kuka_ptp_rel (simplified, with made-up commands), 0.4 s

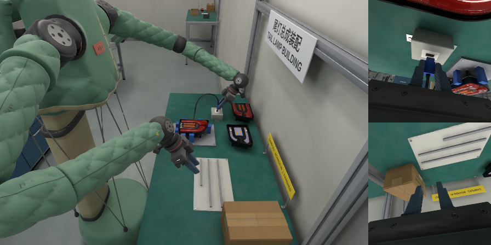R joints 37 79 -67 139 27 -64 73, 555 -356 1007, 57 0 -82, 0 100 0, 30. L joints 57 43 -77 85 88 -102 -139, 709 282 882, -53 0 -85, -1 -100 0, 22. Torso joints 853. Base. Camera 537 -925 1616, -4 81 -58, 100 4 0

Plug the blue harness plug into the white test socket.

R: PTP_REL {A1 0.02, A2 -0.07, A3 0.01, A4 -0.05, A5 0.05, A6 -0.04, A7 -0.04}
L: PTP_REL {A1 0.02, A2 -0.05, A3 -0.01, A4 -0.15, A5 -0.02, A6 -0.02, A7 -0.10}
L: GRIP(0.0)
